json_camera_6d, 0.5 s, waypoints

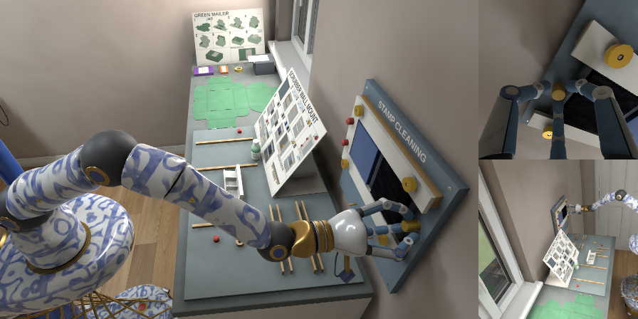R 316 129 571, 99 -10 4, -10 -66 74, 28, tips 0 -22 146, 19 11 146, -19 11 146. Base. Camera 801, -4 -74 -67
{"arm": {"position": [0.316, 0.129, 0.571], "rotation": [0.044, 0.741, 0.670, -0.097, -0.665, 0.741], "gripper": 0.028, "thumb": [0.000, -0.022, 0.146], "index": [0.019, 0.011, 0.146], "middle": [-0.019, 0.011, 0.146]}, "base": [0.000, 0.000, 0.000]}

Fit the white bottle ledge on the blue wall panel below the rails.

{"arm": {"position": [0.299, 0.129, 0.570], "rotation": [0.043, 0.739, 0.672, -0.083, -0.668, 0.740], "gripper": 0.037, "thumb": [0.000, -0.025, 0.146], "index": [0.023, 0.013, 0.147], "middle": [-0.023, 0.014, 0.146]}, "base": [0.000, 0.000, 0.000]}
